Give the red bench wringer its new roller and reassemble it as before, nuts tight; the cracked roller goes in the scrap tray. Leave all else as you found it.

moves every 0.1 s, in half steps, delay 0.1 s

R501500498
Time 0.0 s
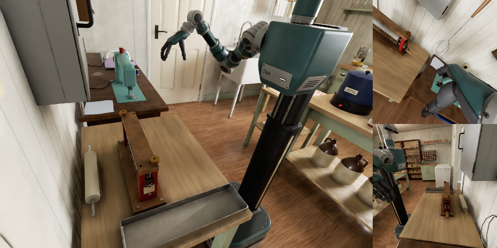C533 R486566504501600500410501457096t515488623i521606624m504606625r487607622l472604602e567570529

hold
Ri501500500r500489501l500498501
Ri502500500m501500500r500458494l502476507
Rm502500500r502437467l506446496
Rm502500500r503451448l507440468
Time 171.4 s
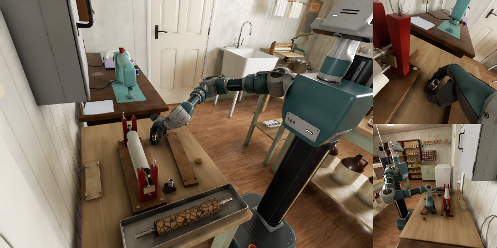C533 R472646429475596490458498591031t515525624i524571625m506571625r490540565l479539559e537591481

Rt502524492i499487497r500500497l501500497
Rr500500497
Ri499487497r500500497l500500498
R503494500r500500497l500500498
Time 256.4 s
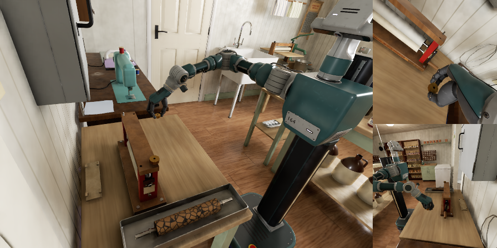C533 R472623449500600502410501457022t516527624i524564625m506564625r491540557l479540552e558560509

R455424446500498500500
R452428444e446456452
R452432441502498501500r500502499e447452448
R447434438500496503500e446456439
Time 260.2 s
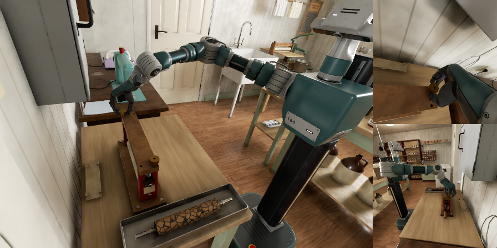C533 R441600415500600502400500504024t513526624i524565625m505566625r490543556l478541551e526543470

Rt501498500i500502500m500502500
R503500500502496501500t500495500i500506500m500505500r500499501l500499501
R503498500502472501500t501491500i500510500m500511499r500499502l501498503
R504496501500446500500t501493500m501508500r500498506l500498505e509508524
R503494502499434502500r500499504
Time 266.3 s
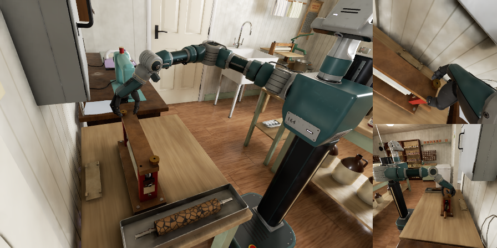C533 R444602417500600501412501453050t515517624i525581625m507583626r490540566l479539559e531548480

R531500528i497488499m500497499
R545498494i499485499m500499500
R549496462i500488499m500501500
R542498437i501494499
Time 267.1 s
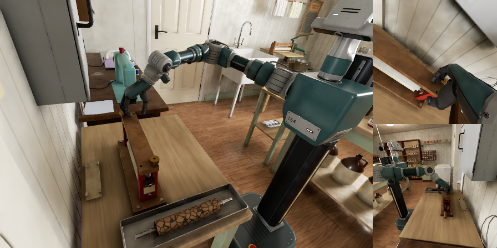C533 R453601414499600501411500454040t515517624i523571625m506573624r490540566l479539559e532547482

R462496541i500502500m501500500
R476496559
R489498564m498495499
R513500550m498493499
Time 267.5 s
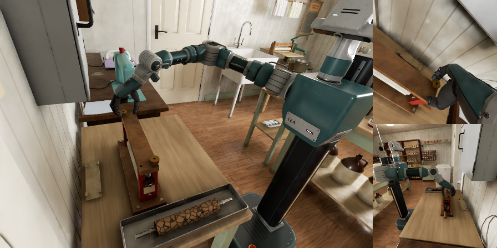C533 R445602416500600502412501453047t515517624i524577625m508582626r490540566l479539559e530548480

R532500531i496488499m499497499
R545500496i497483500m500499500
R552498464i500481499m500501500
R545496436i501488499
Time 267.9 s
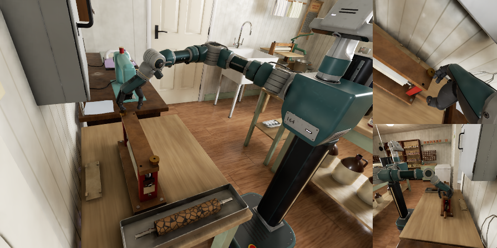C533 R447602426500600501411501454048t515517624i522584625m506576625r490540566l479539559e535549487

R534496421i503490499e482484471
R504504435i502502500e476488462
R469508464i502506501m502505502
R443502502i501506501
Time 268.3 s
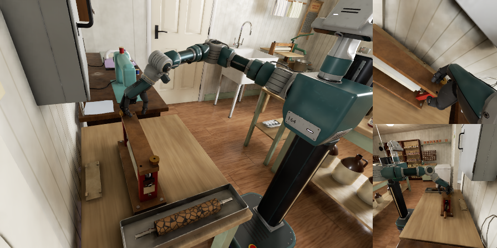C533 R453601414499600502411500454040t515517624i522570624m505574625r490540566l479539559e532547482

R439496524
R463496520
R489496504
hold
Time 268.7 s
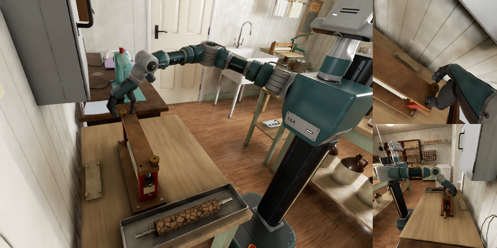C533 R441602415501600502411501454045t515517624i524576625m507577626r490540566l479539559e528548476

hold
Rt500503500i500497500m499496499
Rt500505500i500495500m499494499
Rt500505500i500495500m500494500
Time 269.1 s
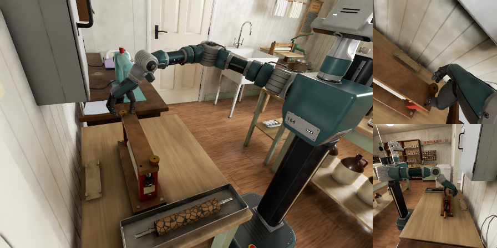C533 R441602415500600502411501454043t515518624i524576625m507576626r490540566l479539559e528548476

Rt500504500i500495500m500495500
Rt500504500i500495500m500495500
R503498500i500495500m500495500
Rt500504500i500495500m500495500
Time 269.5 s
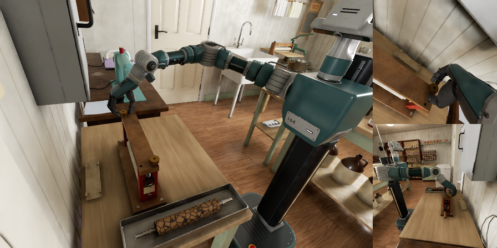C533 R441602415500600502411501454030t515523624i524569625m506569625r490540566l479539559e528548476

Rt500504500i500495500m500495500
Rt500504500i500495500m500500499
Rt501506499i500497499m500496499
Rt502519494i498491497m500490496r500501498l500500498
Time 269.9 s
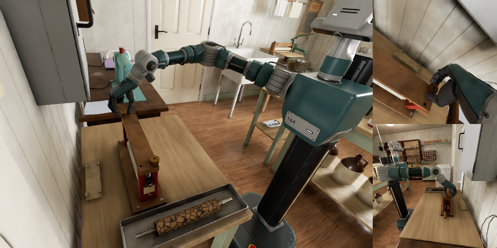C533 R441602415500600502411501454024t515526625i524564626m506566625r490540566l479539559e528548476

Rt503525492i498488496m499487495r500500497l501500497
Rr500500497
Rt502524492i498487496m499486495r500500497l501501497
Rm500487495r500500497
Rr500500497l500500498
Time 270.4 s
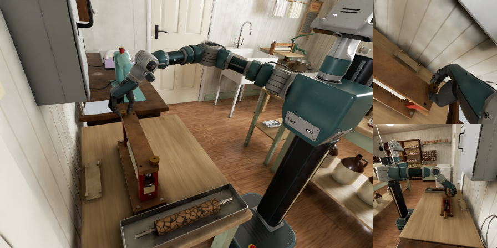C533 R441602415500600502411501454021t515528624i524563625m505564625r490540562l479539556e528548476

R503498500500502500500r500500497l500500498
R503498500500512500500
R503498500500522500500r500501498l500501498
R503498500500526500500t504526491m500487495r499501498
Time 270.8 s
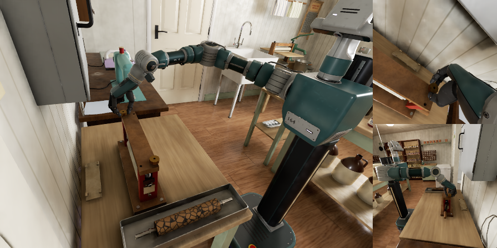C533 R441602415500600502411501455021t514528624i524563625m506564625r491540559l479540553e528548476

R503498500502528501500t506529489i498486495m500485494
R503498500502528501500t507533487i497485494m499483492r500501499l500501499
R503498500500528500500t508534486i497484494m499482492
R503498500500528500500t510534486m499481491r500501499
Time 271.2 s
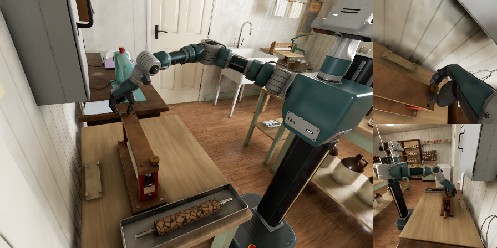C533 R441601415500600502404500473020t511528624i525562625m507565626r490541557l478541552e528546474

R503498502500528500500t512534486r499501499
R503498502500522500500
R503498502501514498500
R504498501501510498500t514534485
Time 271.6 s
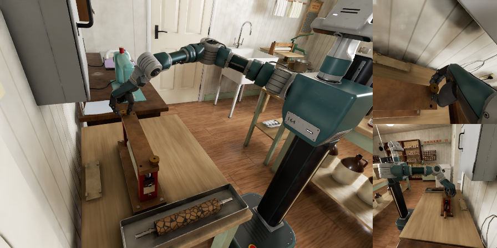C533 R441601415500600501400500494019t509529624i525561625m507565626r490542556l478542551e527545472

R504500501500510500500
R503498502500512500500t515534486
R503498502501512498500
R503500502503510500500t516534485i495484493m498479490e495492486
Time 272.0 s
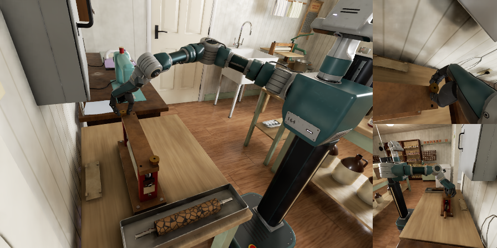C533 R441601415500600501400500501019t510529624i525561625m508566626r490542556l478542551e527544471

R504500501502510501500
R504498501500512500500
R504500501500512497500
R503498500500500500500t516534485
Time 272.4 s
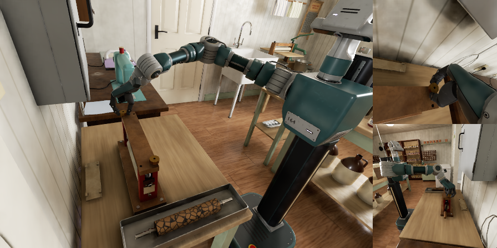C533 R441601415499600502400499508021t511529624i524563625m509565626r490542556l478542551e526543470

hold
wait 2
Rt516535484
Rt515533486i498482494
Rt508517495i499491497m498491496
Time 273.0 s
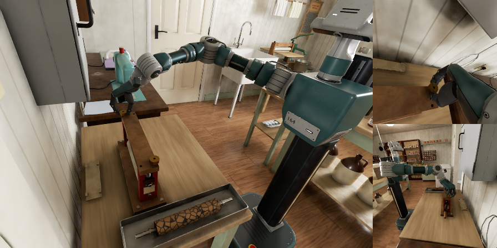C533 R441601415499600502400499507021t513528624i524564625m509565625r490542556l478542551e526543470

R505500496t499500500i499500500m500499500
Rt499499500i499501500m500501500
Rt501498500i499502500m500501500
Rt502498500i500502500m500501500
Rt501497500i500503500m500502500
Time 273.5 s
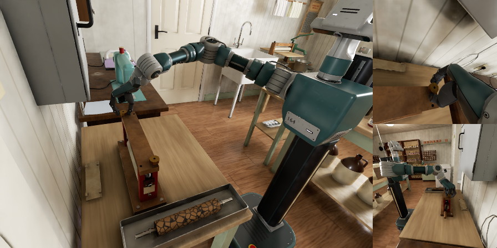C533 R441601415499600502400499508026t512525624i523566626m509568626r490542556l478542551e526543470

Rt501493500i500508500m499508499r500498503l500500502
Rt502494500i500507500m499508499r500498506l500499504
Rt502497500i500504500m498504500r500498506l501498506
Rr500500503l500499503
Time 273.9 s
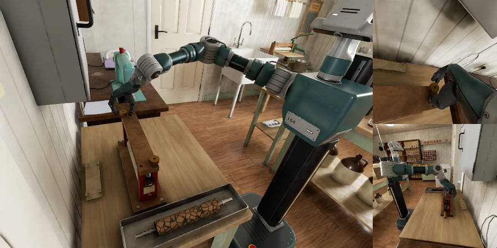C533 R441601415500600502400499508039t513520624i524573626m508574625r490541559l478541553e526543470

Rm499498500r500500502l500500502
Rr500500502l500500502
R503496500
R503494500r500500502
R503482500r500500502l501500501
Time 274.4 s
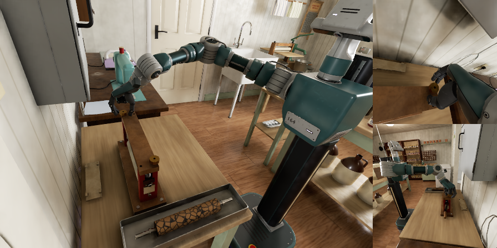C533 R441601415500600502400499508039t515519624i524574626m507574625r490540564l478540558e526543470

R503466500m500501500
R510454503t500494500i500506500m500506500l501499501
R521450508t500490500i500510500m500510500
R540446523
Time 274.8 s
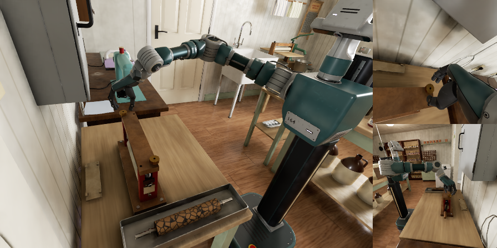C533 R442594415500600502400499508046t515516624i524577626m507578625r490540566l479539559e527541470

R562442537
R577442548
R583444552
R584448551
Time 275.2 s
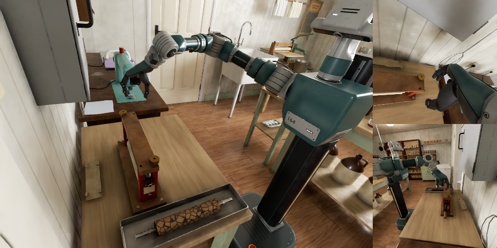C533 R455582424499600501400499508059t514510624i524584626m507584625r490540566l479539560e534538482

R581452548e548506559
R567460540
R550468527
R529480514
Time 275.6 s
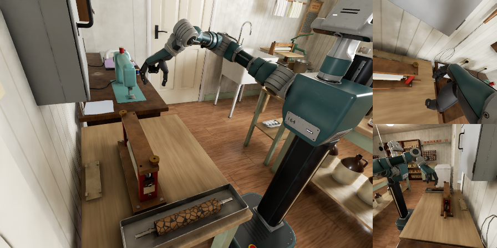C533 R471572433499600501400499508059t514510624i524584626m507584625r490540566l479539560e545540496

hold
hold
R503500500
hold
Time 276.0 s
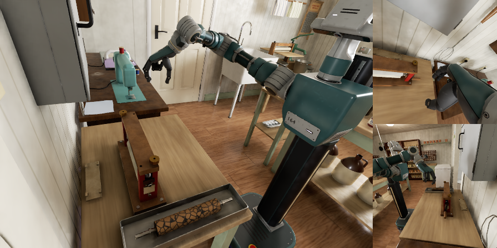C533 R473571435500600501400500508059t514510624i524584626m507584625r490540566l479539560e546541497

hold
hold
hold
hold
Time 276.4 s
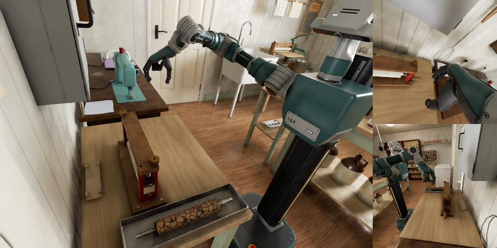C533 R473571435500600501400500508059t514510624i524584626m507584625r490540566l479539560e546541497

hold
hold
hold
hold
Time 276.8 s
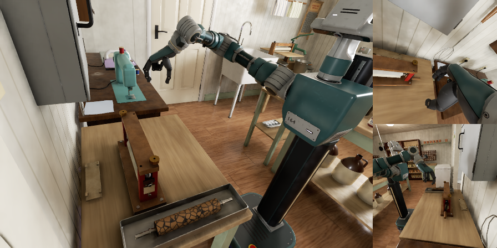C533 R473571435500600501400500508059t514510624i524584626m507584625r490540566l479539560e546541497

done
